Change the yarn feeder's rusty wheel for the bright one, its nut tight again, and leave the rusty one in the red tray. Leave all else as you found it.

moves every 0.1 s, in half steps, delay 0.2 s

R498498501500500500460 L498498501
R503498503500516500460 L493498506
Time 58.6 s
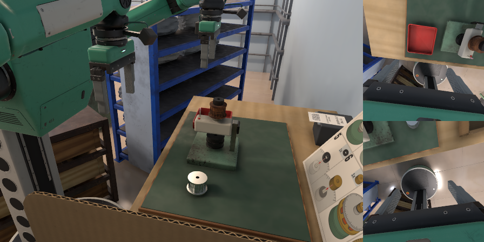C528 R462567390499600499471499404110e424524306 L520563463501600500470500405110e492521552

R512498507500542500460 L486498515
R525496513500564500500 L475498526
R537494520500578500500e520474525 L463498538
R550494527500586500500e525466534 L454498549
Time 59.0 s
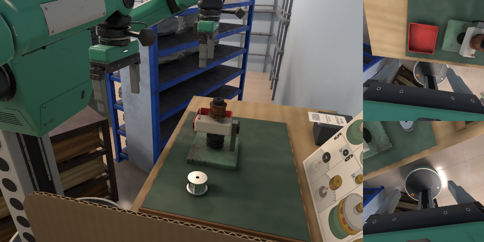C528 R465567391499600500448499415110e426522308 L518563466500600500470500405110e491522555

R562492532500592500461e534466542 L447498560
R572492537502598499500e540468549 L448498557
R576492538501604498500e541466554 L456498549
R578494537499608498500e541466559 L467498535
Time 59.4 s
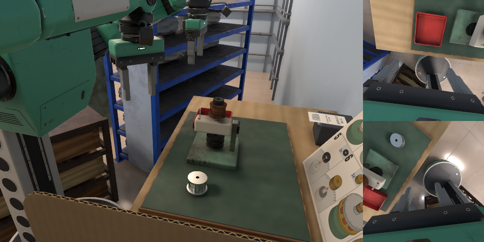C528 R478566397498600500407499465052e432515316 L508563477501600500470500405110e484524566

R580496536500610500500e541466565 L476498524
R581498538500610500500e541470567 L485498513
R581500538502610499500e540474569
R578504537499610498500
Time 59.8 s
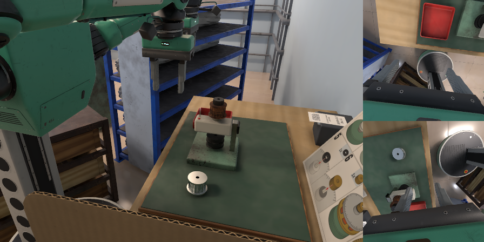C528 R495565405499600500409499541052e440507329 L503563483501600500470500405110e480526571

R578506537500608500500
R574506536500604500500
R569508534500602500500
R558508526499596498500e527490567
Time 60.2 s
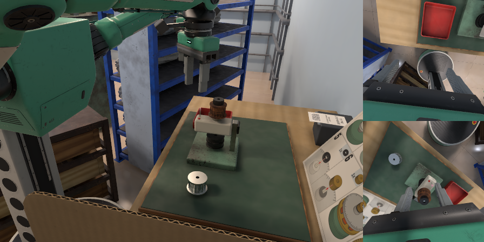C528 R511566413499600500463499593052e448504344 L503563483500600500470500405110e480526571

R546508522499590498500e520490559
R532504515499580498500e514492546
R522504510500572500500e508494535
R512500505502552499500
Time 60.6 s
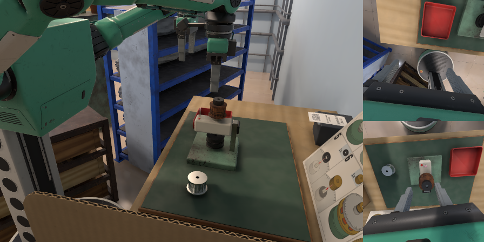C528 R522568418500600499527501596052e452502356 L503563483500600500470500405110e480526571

hold
hold
R495498497500500500500
R498498499
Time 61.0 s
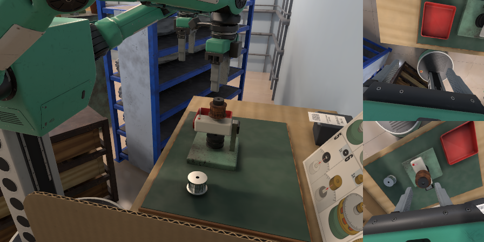C528 R524569419500600500548500588052e452500359 L503563483500600500470500405110e480526571

hold
L496496499
L495496497
hold
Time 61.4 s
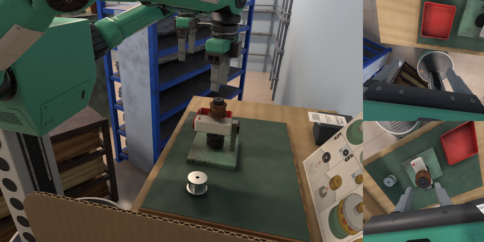C528 R524569419500600500549500587052e452501359 L503563483500600500470500405110e480526571

hold
hold
R498506499
R497516497
R499526496
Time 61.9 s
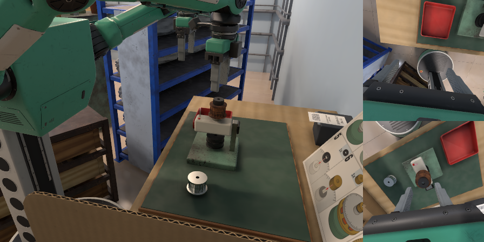C528 R524569419500600500548500587052e453501359 L503563483500600500470500405110e480526571

R499532496
R499536496
R498534499
R498524499
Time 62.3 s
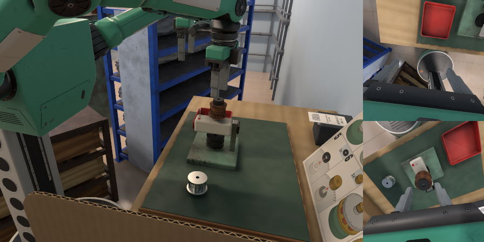C528 R524575418500600500548500587052e454503358 L503563483500600500470500405110e480526571

R498516499
hold
hold
hold
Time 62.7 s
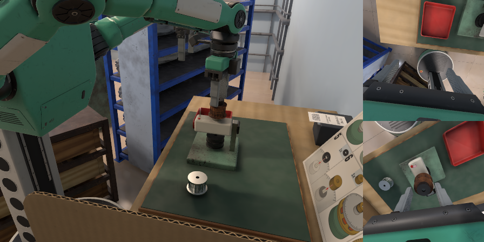C528 R524580418500600500548500588052e455505358 L503563483500600500470500405110e480526571

hold
hold
R495498497
R493496498
R495496497
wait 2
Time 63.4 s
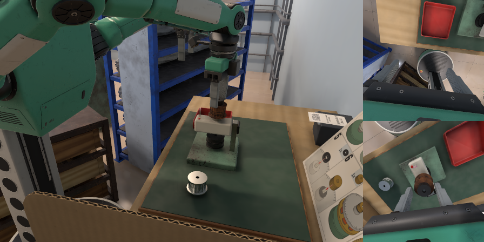C528 R524580418500600500548500588052e455505357 L503563483500600500470500405110e480526571

hold
R498498499500500500460
R498498499500500500460
R498498499499500498461
hold
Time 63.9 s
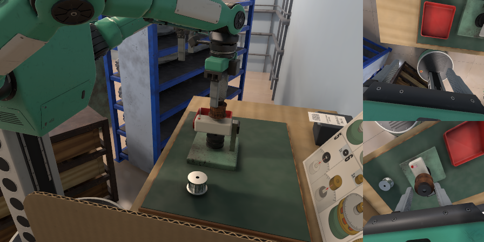C528 R524579418500600500548500588030e455505358 L503563483500600500470500405110e480526571

R494498495500476500500
R494498495500434500500
R494498495499400498500
R496498495499388498500e512530486
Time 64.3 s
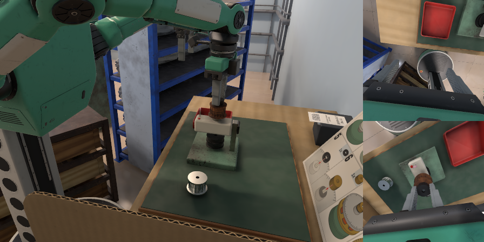C528 R524579418500600500538500592028e455506356 L503563483500600500470500405110e480526571

R496498495499386498500
R496498495499386498500 L496498499
R496498495499388498500
R496498495499388498500
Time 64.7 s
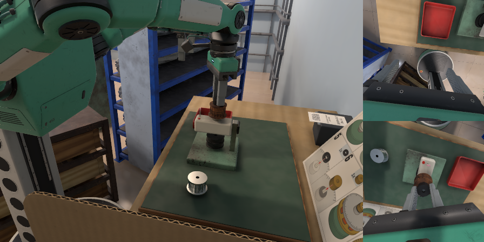C528 R524579418500600500462500593028e457512353 L503563483500600500470500405110e480526571

R496498495499388498500e510528493
R496498495499386498500
R496498495499386498500
R496498495499388498500
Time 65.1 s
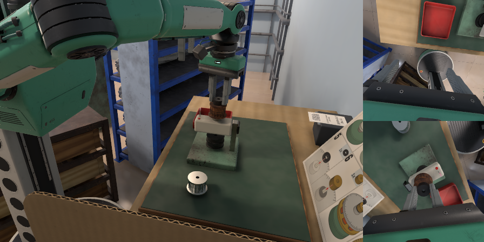C528 R524579418500600500407500538028e459518350 L503563483500600500470500405110e480526571

R498498494499388498500e509524495
R498498494499386498500
R498498494499386498500
R498498494501388498500
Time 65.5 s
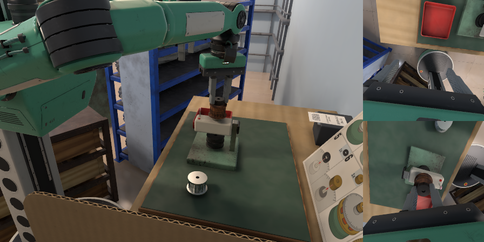C528 R524579419499600500408499460028e461523349 L503563483500600500470500405110e480526571

R498498494501388498500e505520496
R498498494501388498500
R498498494501386498500
R498498494501386498500
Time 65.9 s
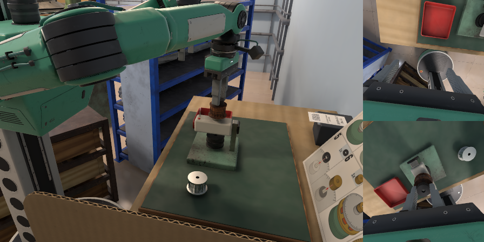C528 R524579419499600500465499406028e462527348 L503563483500600500470500405110e480526571

R498498494501412498500
R498498492501454498500
hold
hold
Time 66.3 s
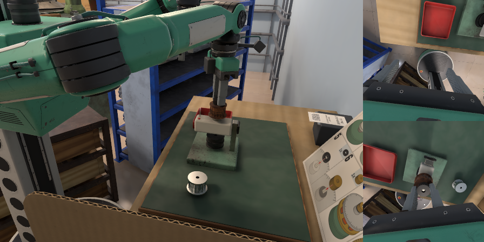C528 R524579419499600500531500405028e463530348 L503563483500600500470500405110e480526571

hold
R498498492500506500511
R498498492500520500500
R499498496500556500500e497488505
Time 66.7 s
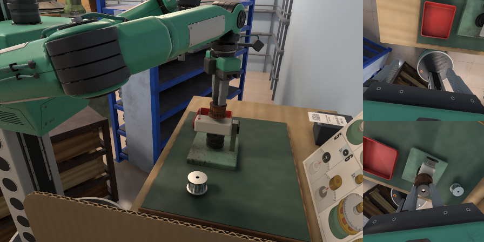C528 R524579418500600500532500405036e463530348 L503563483500600500470500405110e480526571

R498498501500592500500
R496496501500612500500
R496498501500616500500
R498498499501616502500e496480507
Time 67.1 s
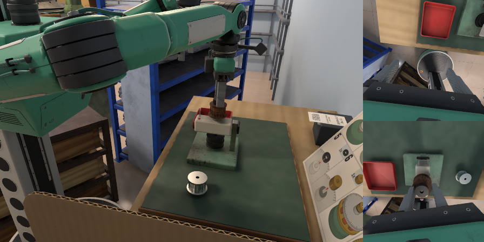C528 R524579418500600500477500403039e462527348 L503563483500600500470500405110e480526571

R498498499501616502500
R498498499500618500500
R496498499500618500500
R496498499500616500500e494478508
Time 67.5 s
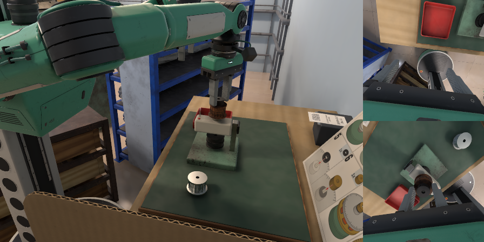C528 R524579418500600500412499452039e461523349 L503563483500600500470500405110e480526571

R498498499500616500500
R498498501500616500500
R498498499502616499500e495476512
R498498499502618499500
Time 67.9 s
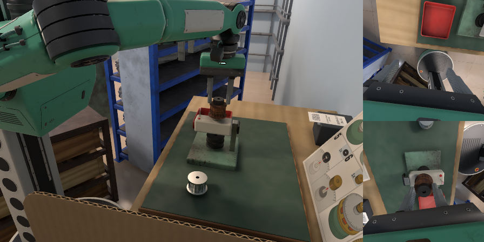C528 R524579418500600499406500533039e459518351 L503563483500600500470500405110e480526571

R498498499501618502500
R496498499501616502500
R498498501500616500500e491470519
R498498501500616500500
